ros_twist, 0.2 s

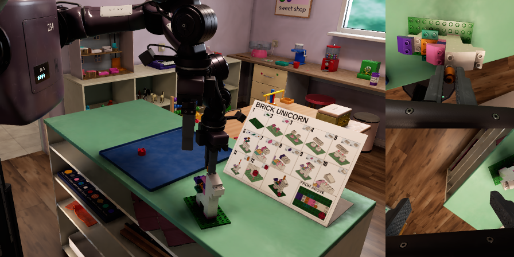R 488 -154 377, 0 0 -100, 0 100 0, 110. L 546 74 173, 0 -1 -100, 39 -92 0, 15. Base. Camera 509 -782 644, -2 92 -38, 100 4 5

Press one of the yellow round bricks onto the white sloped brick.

right_twist: {linear: {x: 0.000, y: 0.000, z: 0.000}, angular: {x: 0.00, y: 0.00, z: 0.00}}
right_gripper: {position: 0.110}
left_twist: {linear: {x: 0.008, y: 0.005, z: -0.004}, angular: {x: 0.00, y: 0.00, z: 0.00}}
left_gripper: {position: 0.000}
cmd_vel: {linear: {x: 0.000, y: 0.000}, angular: {z: 0.00}}
